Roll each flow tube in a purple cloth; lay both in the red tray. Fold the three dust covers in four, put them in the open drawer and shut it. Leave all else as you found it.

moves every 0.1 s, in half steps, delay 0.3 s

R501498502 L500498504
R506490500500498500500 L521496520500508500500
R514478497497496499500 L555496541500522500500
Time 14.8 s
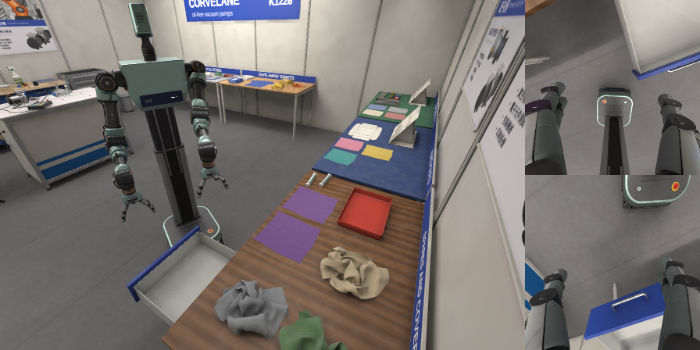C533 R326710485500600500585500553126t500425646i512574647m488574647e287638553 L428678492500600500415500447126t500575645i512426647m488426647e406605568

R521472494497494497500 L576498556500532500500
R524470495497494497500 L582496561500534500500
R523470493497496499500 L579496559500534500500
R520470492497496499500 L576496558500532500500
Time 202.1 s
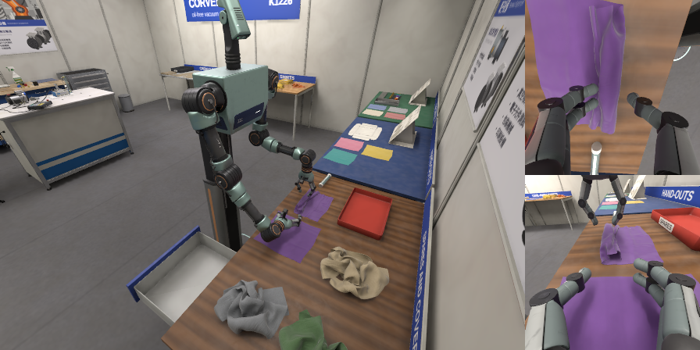C533 R531715483551531580584500446060t500461646i512537646m488537646e455637461 L554709528501600500416500554041t500530645i512472647m488472647e488639570

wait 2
Lt500512501i500490501m500490501
hold
Lt500512501i500490501m500490501
Lt500512499i500490500m500490500
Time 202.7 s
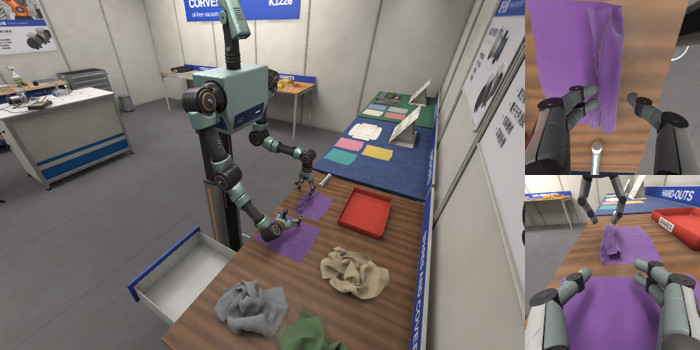C533 R531715483551531580584500446060t500461646i512537646m488537646e455637461 L554709528500600500416500554041t500530645i512472647m488472647e488639570

Lt500512499i500490500m500490500
Lt500512499i500490500m500490500
Lt500512498i500490499m500490499
Lt500512498i500490499m500490499
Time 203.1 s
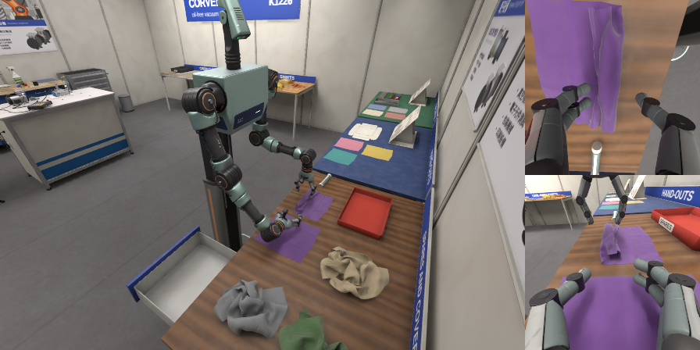C533 R531715483551531580584500446060t500461646i512537646m488537646e455637461 L554709528500600500416500554066t500544646i512460648m488460648e488639570

Lt500511498i500490499m500490499
Li500490499m500490499
Lt500506499i500490498m500490498
Lt500505500i500490498m500490498
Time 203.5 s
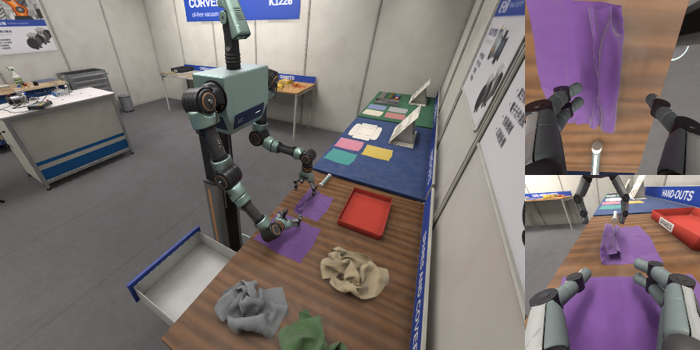C533 R531715483551531580584500446060t500461646i512537646m488537646e455637461 L554709528500600500416500554093t500559644i512448647m488448647e488639570

Lt500504499i500490497m500490497
Lt500504499i500490497m500490497
Lt500504499i500490497m500490497
Li500490496m500490496
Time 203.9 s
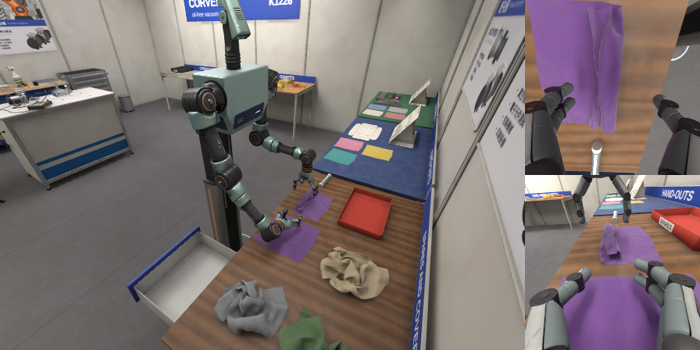C533 R531715483551531580584500446060t500461646i512537646m488537646e455637461 L554709528500600500416500554114t500568643i512436646m488436646e488639570

Lt500503499i500490496m500490496
Lt500504499i500492496m500491496
Lt500504499i500494498
Lt500505499i500496498m500495498
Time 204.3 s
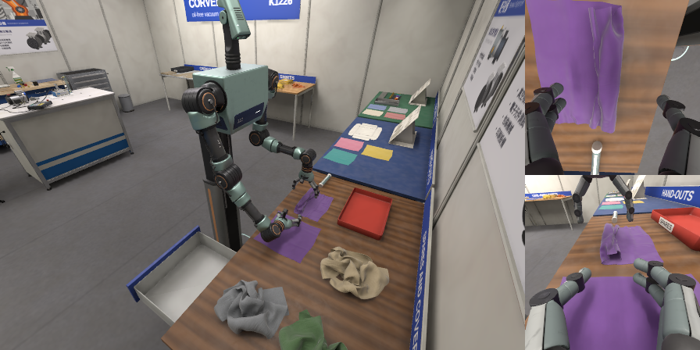C533 R531715483551531580584500446060t500461646i512537646m488537646e455637461 L554709528500600500416500554126t500572642i512424642m488424642e488639570

Lt500505499i500496499m500496499
Lt500506498i500497499m500497499
Lt500508497i500497499m500497499
Lt500510495i500497498m500496498
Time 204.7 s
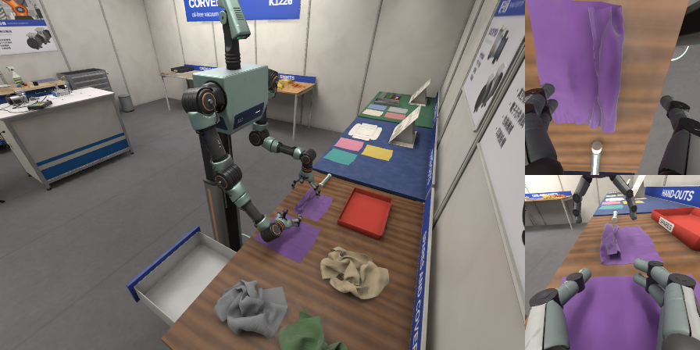C533 R531715483551531580584500446060t500461646i512537646m488537646e455637461 L554709528500600500416500554126t500577641i512416639m488416639e488639570

Lt500510495i500497499
Lt500509495i500497499m500496498
hold
Lt500487508i500524510m500524511
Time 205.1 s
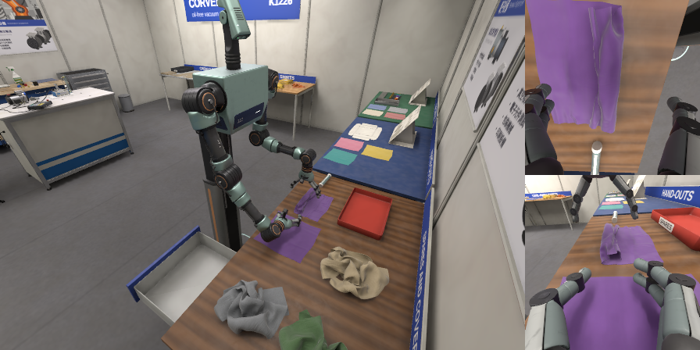C533 R531715483551531580584500446060t500461646i512537646m488537646e455637461 L554709528500600500416500554126t500587638i512412637m488411637e488639570

L498498501497500497500t500476512m500525511
L498496501495500493500i500521508m500521509
L497494503495500491500t500487505i500512503m500511503
L497494503495500491500t500494502i500508501m500507501
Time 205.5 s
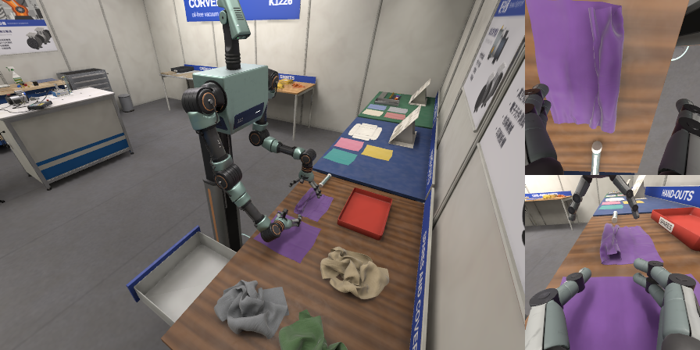C533 R531715483551531580584500446060t500461646i512537646m488537646e455637461 L554709528500600500416500554126t500592635i512414639m488412638e488639570

L498496501495500491500i500506500m500505500
L498496501495500491500t500498500i500505500m500505500
L496496501495500491500t500498500i500505500m500505500
L498496501495500491500t500496499i500505500m500505500
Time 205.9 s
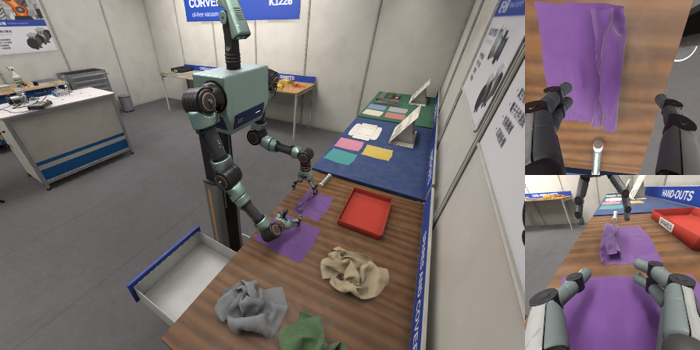C533 R531715483551531580584500446060t500461646i512537646m488537646e455637461 L554708528506600496416507554117t500570646i512437647m488435647e485638573

L497496503495500491500t500495500i500505500m500505500
L499494503495500491500t500495500i500505500m500505500
L496496501495500491500t500495500i500506500m500505500
L498496501495500491500t500495500i500506500m500505500
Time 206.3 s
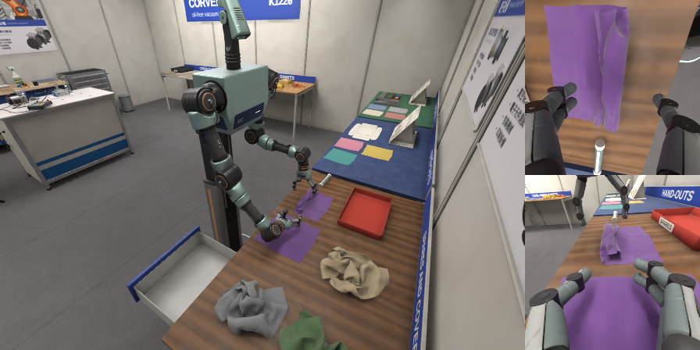C533 R531715483551531580584500446060t500461646i512537646m488537646e455637461 L554708528512599492417514554108t500567646i512443646m488441647e481637574

L498496501495500491500t500495500i500506500m500505500
L499496503495500491500t500495500i500506500m500505500
L498498501495500491500t500495500i500506500m500505500
L498500501495500491500t500495500i500505500m500505500
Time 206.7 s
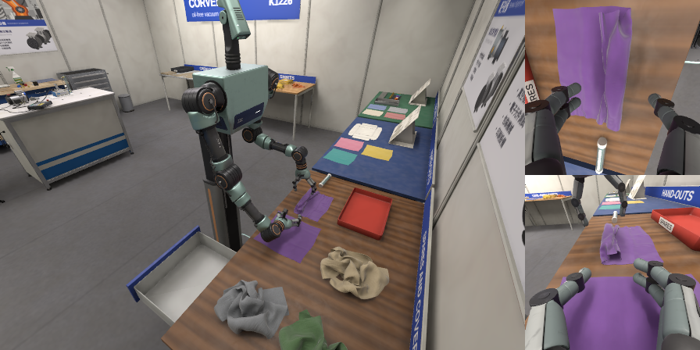C533 R531715483551531580584500446060t500461646i512537646m488537646e455637461 L554707528518598488418522553095t500560646i512449646m488447647e477636577

L500500500495500491500t500495500i500505500m500505500
L500502500495500491500t500495500i500505500m500505500
L500502500495500491500t500495500i500505500m500505500
L500502500495500491500t500495500i500505500m500505500
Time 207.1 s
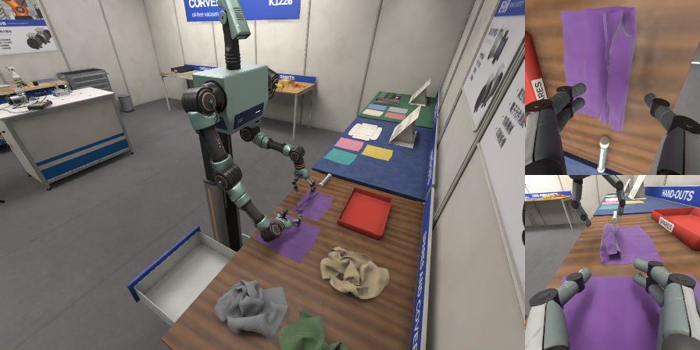C533 R531715483551531580584500446060t500461646i512537646m488537646e455637461 L554707528524596484420529552083t500554646i512456646m488452647e474635578

L498502501495500491500t500495500i500505500m500505500
L498502501495500491500t500496500i500505500m500505500
L500500500495500491500t500496500i500505500m500505500
L500500500495500491500t500496500i500505500m500505500
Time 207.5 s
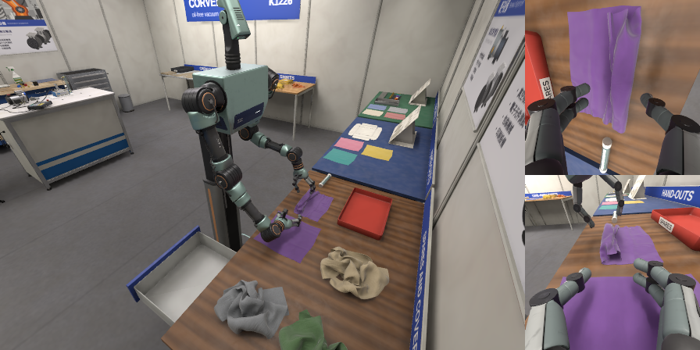C533 R531715483551531580584500446060t500461646i512537646m488537646e455637461 L555707528531593480422536550071t500548646i512462646m488458647e472634580

L499502503495500491500t500495500i500505500m500505500
L499502503495500491500t500495500i500505500m500505500
L500502500495500491500t500495500i500505500m500505500
L500502500495500491500t500495500i500505500m500505500
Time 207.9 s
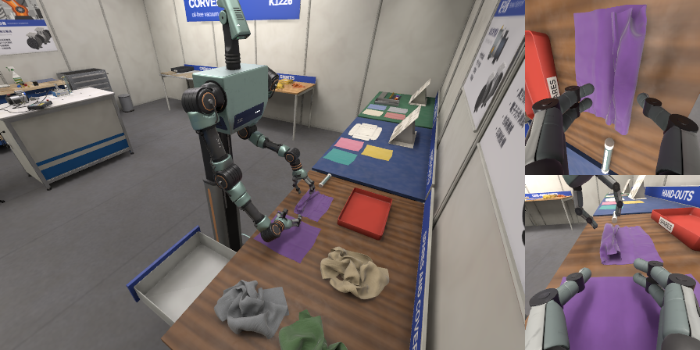C533 R531715483551531580584500446060t500461646i512537646m488537646e455637461 L556708528536590477424543549061t500543646i512467646m488464647e469633582

L500502500495500491500t500495500i500505500m500505500
L500502500495500491500t500495500i500505500m500505500
L500502500495500491500t500495500i500505500m500505500
L500502500495500491500t500495500i500505500m500505500
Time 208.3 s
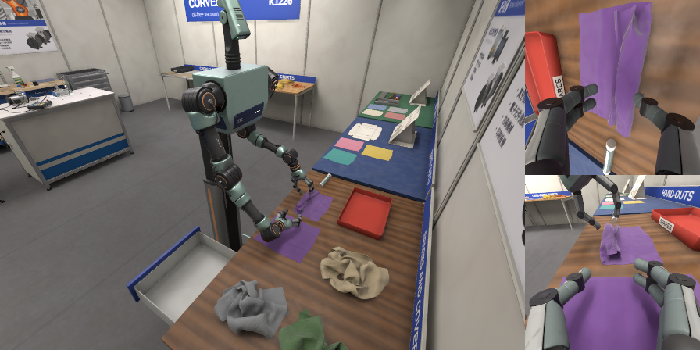C533 R531715483551531580584500446060t500461646i512537646m488537646e455637461 L556709527542587473427550547049t500538646i512473646m488469647e468632583

L500502500495500491500t500494500i500505500m500505500
L500500500495500491500t500494500i500505500m500505500
L500500500495500491500t500494500i500505500m500505500
L500502500495500491500t500494500i500505500m500505500
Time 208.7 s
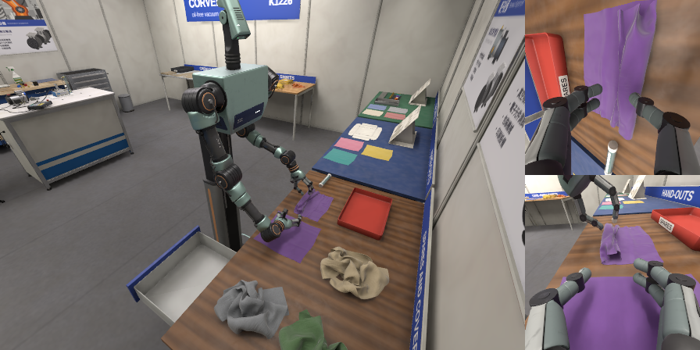C533 R531715483551531580584500446060t500461646i512537646m488537646e455637461 L556709527547583469431556545038t500532646i512479646m488475647e466631584

L500502500495500491500t500494500i500505500m500505500
L500502500495500491500t500494500i500505500m500505500
L500502500495500491500t500494500i500505500m500505500
L498502501495500491500t500494500i500505500m500505500
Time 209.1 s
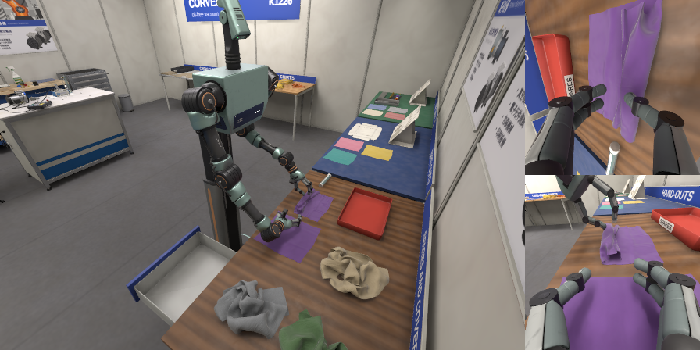C533 R531715483551531580584500446060t500461646i512537646m488537646e455637461 L557710527553578466434563542025t500524646i512484646m488481647e465630585

L500502500495500491500t500494500i500505500m500505500
L500502500495500491500t500494500i500505500m500505500
L500502500495500491500t500494500i500505500m500505500
L500502500495500491500t500494500i500503500m500505500
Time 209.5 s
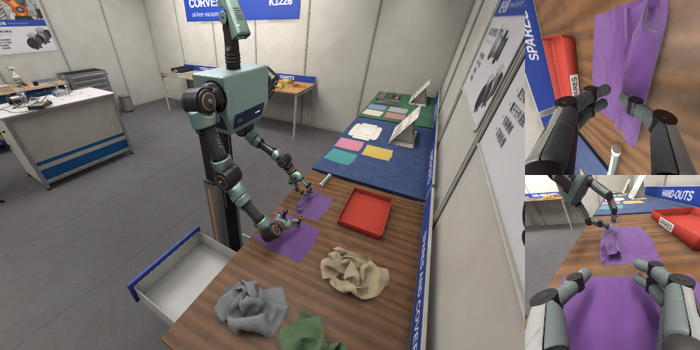C533 R531715483551531580584500446060t500461646i512537646m488537646e455637461 L557710527558573463439568539012t500517646i512490647m488486647e465630586

L500502500495500491500t500494500m500505500
L500500500495500491500t500498499i500502499m500502499
Lt500494497i500505498m500505498
Lt500490495i500508496m500508496
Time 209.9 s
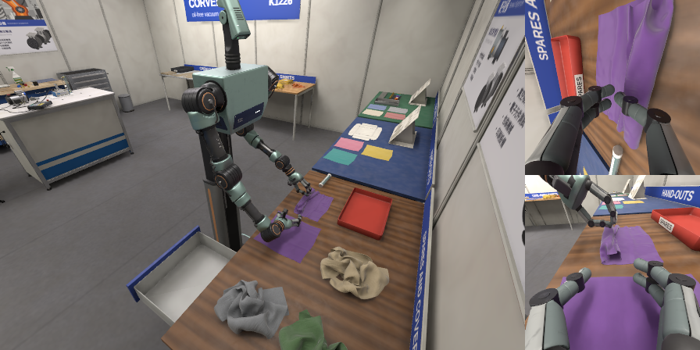C533 R531715483551531580584500446060t500461646i512537646m488537646e455637461 L558711526562568460443574536000t500510646i512495647m488492647e465630586

Lt500488494i500509496m500509496
Lt500495498i500504499m500503499
L498500501t500499500i500501500m500500501
L495506504
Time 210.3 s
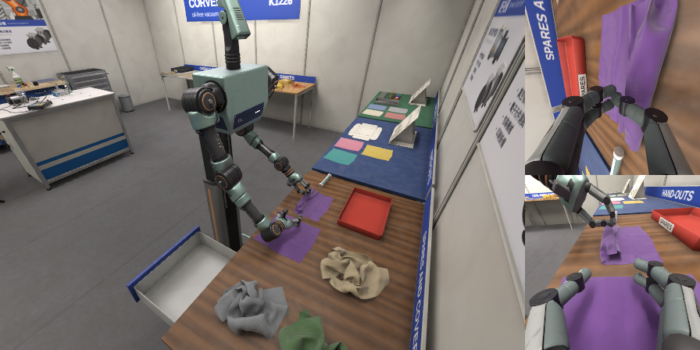C533 R531715483551531580584500446060t500461646i512537646m488537646e455637461 L558711526565564459446577535000t500505644i512497646m488496646e465630586

L491514505t500499500m500501500
L490516506
L491514505
L495512504
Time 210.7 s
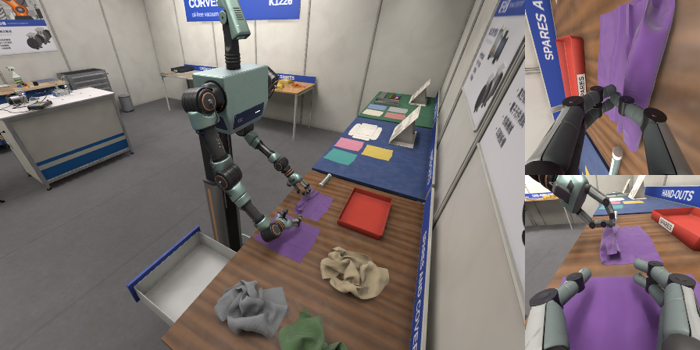C533 R531715483551531580584500446060t500461646i512537646m488537646e455637461 L558713527564564459446577535000t500505645i512497646m488496646e465630586

L498508501i500501499
L498508501t500498499i500504499
L498508501t500494497i500507498m500505498
Lt500491495i500511496m500508496
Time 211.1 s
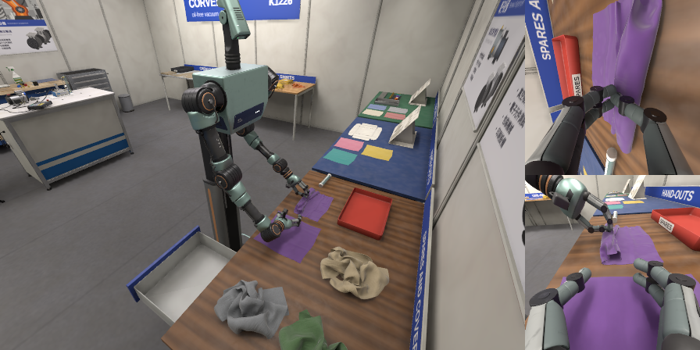C533 R531715483551531580584500446060t500461646i512537646m488537646e455637461 L556716527565564459446577535000t500506645i512497646m488496646e466630586

Lt500491496i500512495m500509496
Lt500491496i500511495m500509496
Lt500492496
Lt500492496
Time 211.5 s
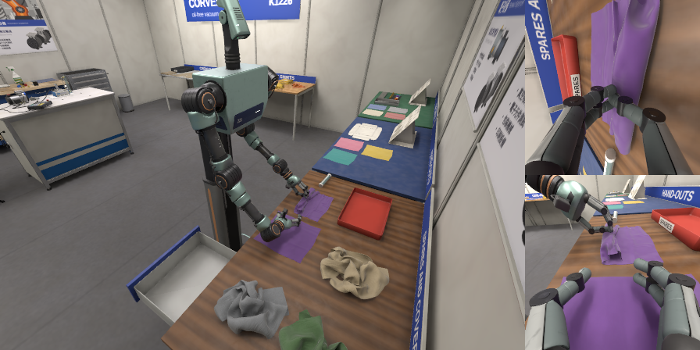C533 R531715483551531580584500446060t500461646i512537646m488537646e455637461 L556717527565564459446577535000t500503643i512498647m488497646e466630586

L498502501
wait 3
L506502498
L510502494
L513502490
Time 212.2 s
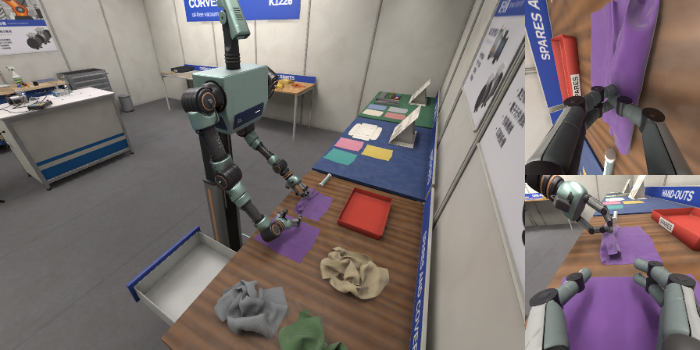C533 R531715483551531580584500446060t500461646i512537646m488537646e455637461 L556717527565564459446577535000t500502644i512498647m488497646e466630586

L513502490
L512504493
L512502493
L510500494
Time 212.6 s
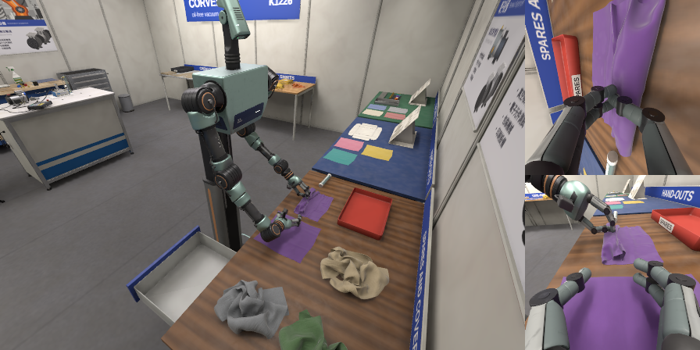C533 R531715483551531580584500446060t500461646i512537646m488537646e455637461 L558717526565564458446577535000t500502644i512498647m488497646e468631585

L512502491
L513502490
L514502492
L512502493
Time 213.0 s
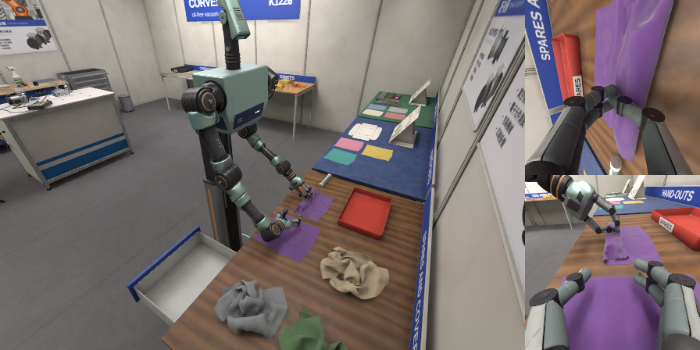C533 R531715483551531580584500446060t500461646i512537646m488537646e455637461 L561717524564564459446577535000t500502644i512498647m488497646e470632584

L512502491
L512502491
L512502493
hold
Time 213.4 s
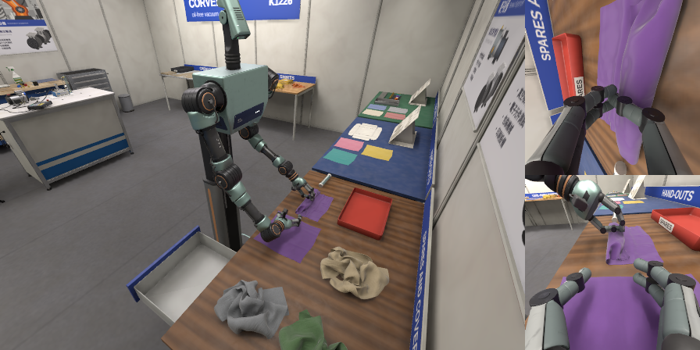C533 R531715483551531580584500446060t500461646i512537646m488537646e455637461 L564717522564564459446577535000t500502644i512498647m488497646e472634582

hold
Li500511495
hold
hold
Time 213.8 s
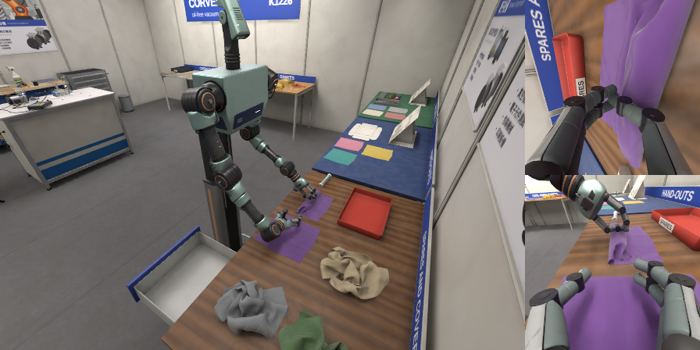C533 R531715483551531580584500446060t500461646i512537646m488537646e455637461 L567717521564564459446577535000t500502644i512498647m488497646e474635581

hold
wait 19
L507502495
L512502493
L514504492
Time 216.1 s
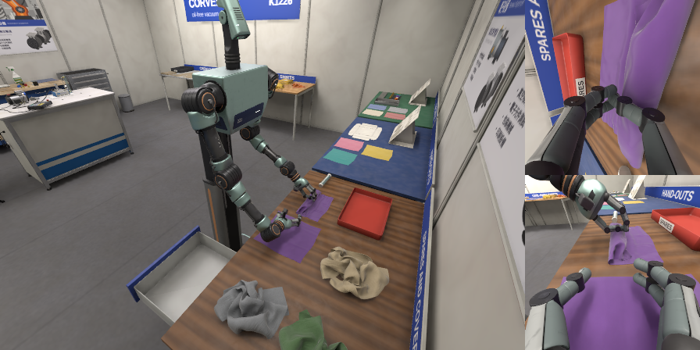C533 R531715483551531580584500446060t500461646i512537646m488537646e455637461 L567717521564565459446576535000t500502644i512498647m488497646e474635581

L512504493
L512504493
L512502493t500491495
L512502493
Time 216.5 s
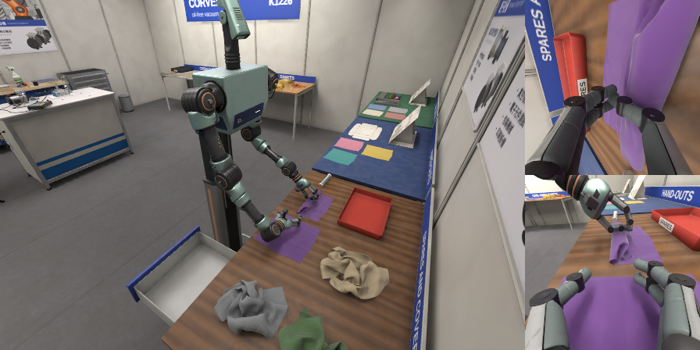C533 R531715483551531580584500446060t500461646i512537646m488537646e455637461 L569716519564564459446577535000t500502644i512498647m488497646e476635580

L512502493
L514502492
L514504492
L512504493
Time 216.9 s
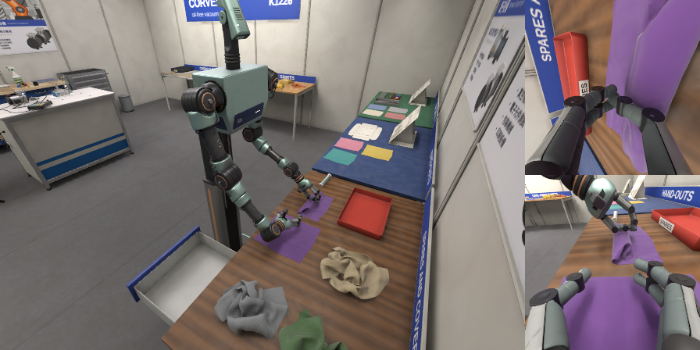C533 R531715483551531580584500446060t500461646i512537646m488537646e455637461 L572716517564564459446576535000t500502644i512498647m488497646e479636578

L510504494
L510502494
L512502493
L509502495
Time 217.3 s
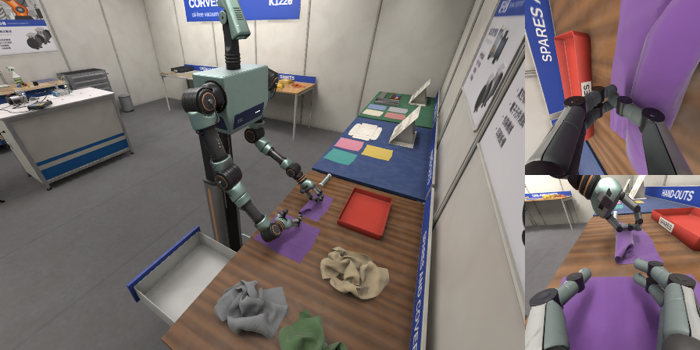C533 R531715483551531580584500446060t500461646i512537646m488537646e455637461 L575716515564565459446576535000t500502644i512498647m488497646e481637577

hold
hold
hold
hold
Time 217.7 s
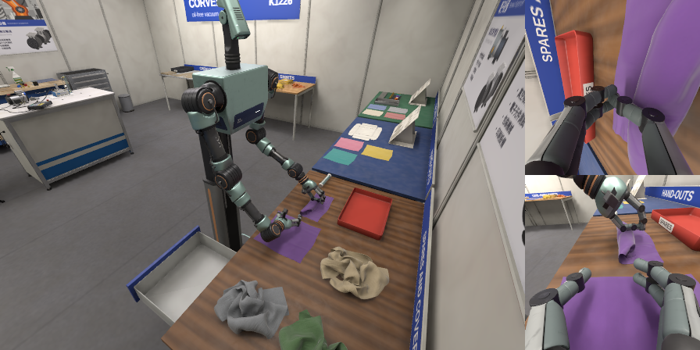C533 R531715483551531580584500446060t500461646i512537646m488537646e455637461 L577716514564565459446576535000t500502644i512498647m488497646e483638576

hold
hold
hold
hold
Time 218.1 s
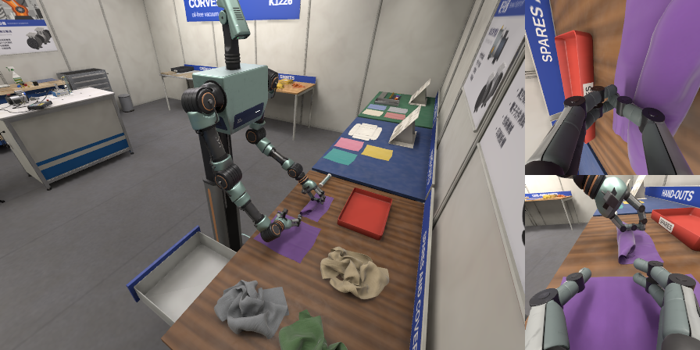C533 R531715483551531580584500446060t500461646i512537646m488537646e455637461 L577716514564565459446576535000t500502644i512498647m488497646e483638576

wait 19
L504504499
L509502495
L509504495
L509502495
L506496498
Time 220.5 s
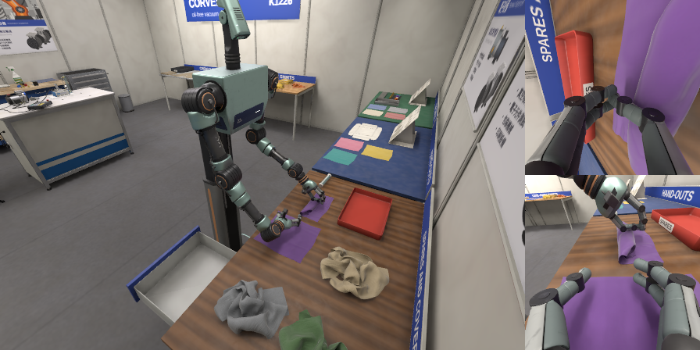C533 R531715483551531580584500446060t500461646i512537646m488537646e455637461 L578716514564565459446576535000t500502644i512498647m488497646e483638575

L502490499
L500486500
L496484501t500491495
L488488507
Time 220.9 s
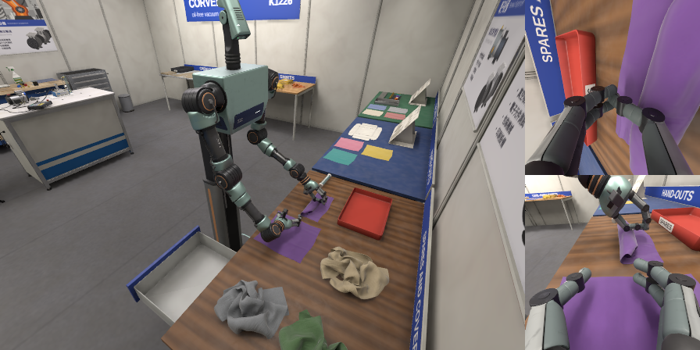C533 R531715483551531580584500446060t500461646i512537646m488537646e455637461 L580716512564565459445576535000t500503644i512498647m488497646e485638574

L481494512
L476498516t500498499i500501498m500502499
L476498516t500502500i500498499m500499500
L474500516
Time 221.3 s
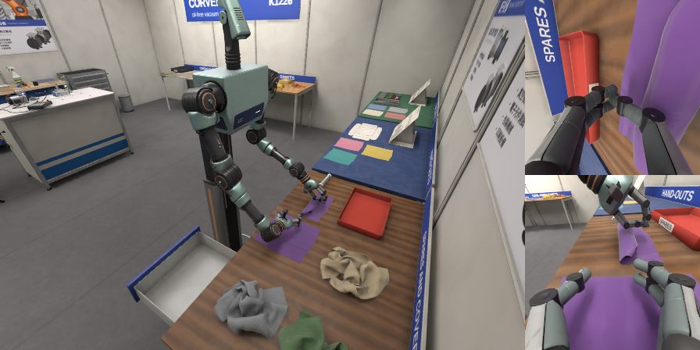C533 R531715483551531580584500446060t500461646i512537646m488537646e455637461 L579714513564564459446577535000t500503644i512499647m488497646e483638575

L474500516t500499500i500501500m500501500
L476498516t500499500i500501500
L478498515
L485498510
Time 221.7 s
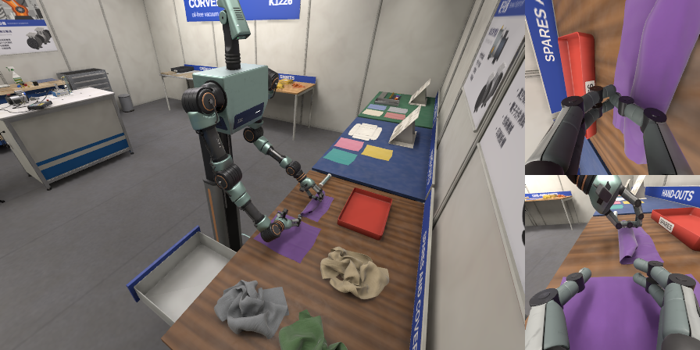C533 R531715483551531580584500446060t500461646i512537646m488537646e455637461 L574714516564564459446577535000t500505644i512497646m488496646e479636578

hold
hold
hold
hold
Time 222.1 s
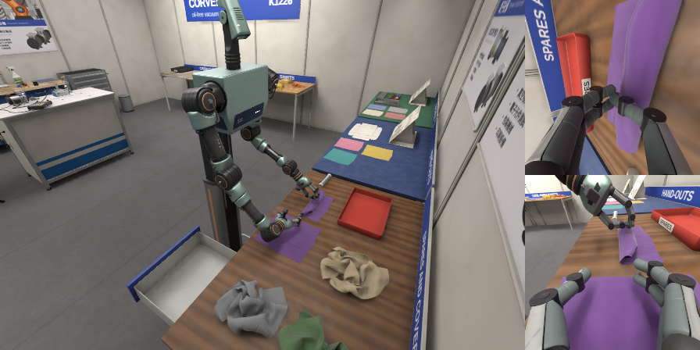C533 R531715483551531580584500446060t500461646i512537646m488537646e455637461 L570714519564564459446577535000t500504644i512496646m488496647e475635581

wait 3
L501502497
L503506497
L506506498
L504506499
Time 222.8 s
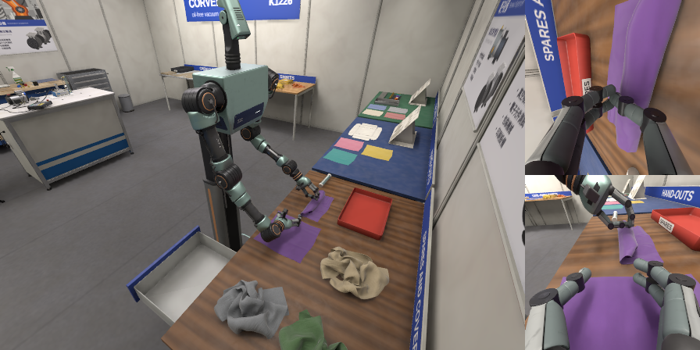C533 R531715483551531580584500446060t500461646i512537646m488537646e455637461 L570714519564564459446577535000t500504644i512496646m488496647e475635581

L502506499
L498506501
L498506501
L498504501t500497499i500506499m500503499
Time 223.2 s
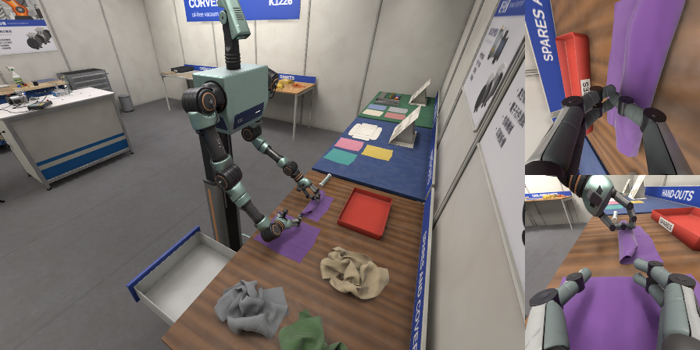C533 R531715483551531580584500446060t500461646i512537646m488537646e455637461 L571715518564564459446577535000t500504644i512496646m488496647e477636580

Lt500493497i500510497m500507497
L498502501t500490495i500513495m500510495
hold
hold
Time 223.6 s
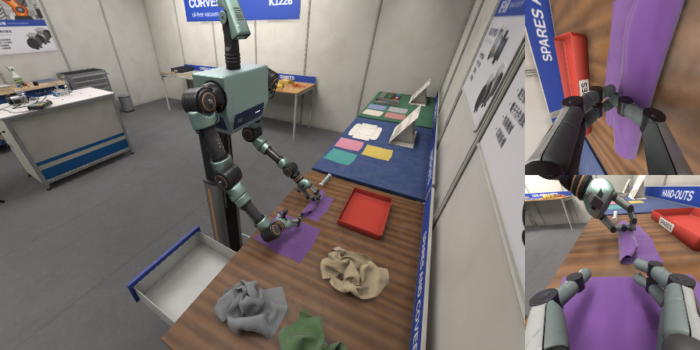C533 R531715483551531580584500446060t500461646i512537646m488537646e455637461 L571716518565564459446577535000t500503644i512496647m488496647e477636579

hold
L504500499
L510500494
L513500490
L513500490
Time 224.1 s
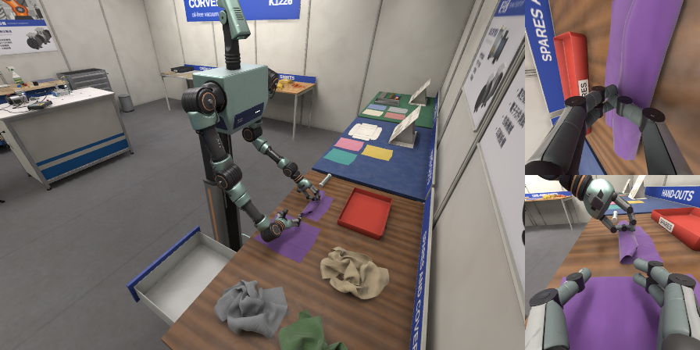C533 R531715483551531580584500446060t500461646i512537646m488537646e455637461 L571717518565564459446577535000t500502644i512499647m488497646e478636579

L513500490
L513500490
L514500492
L512500493
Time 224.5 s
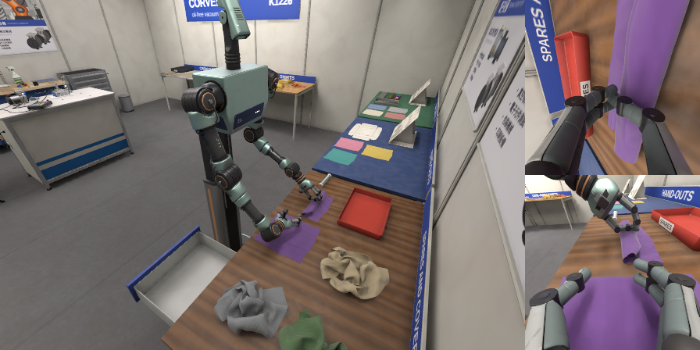C533 R531715483551531580584500446060t500461646i512537646m488537646e455637461 L574717516565564459446577535000t500502644i512499647m488497646e480637578

L513500490
L513500490
L514500492
L516500492
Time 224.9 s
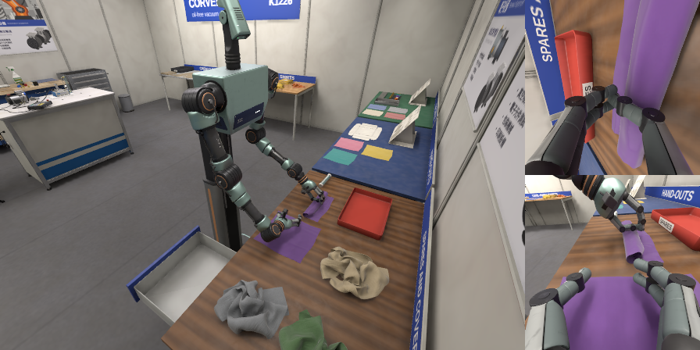C533 R531715483551531580584500446060t500461646i512537646m488537646e455637461 L577717514564564459446577535000t500502644i512499647m488497646e483638576

L513502490
L513502490
L512500491
L512500493
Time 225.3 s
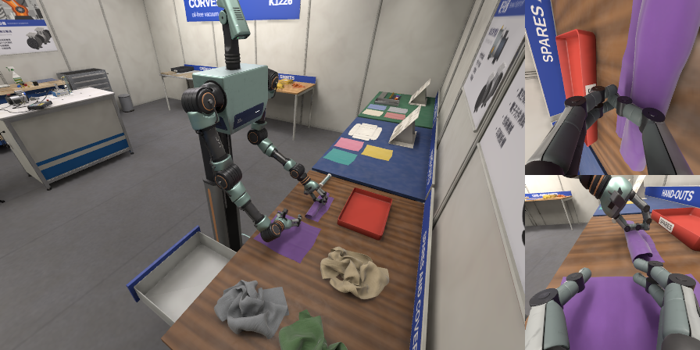C533 R531715483551531580584500446060t500461646i512537646m488537646e455637461 L581716512564564459446577535000t500502644i512499647m488497646e486638574

L514502492
L516502492
L515502490
L513502490
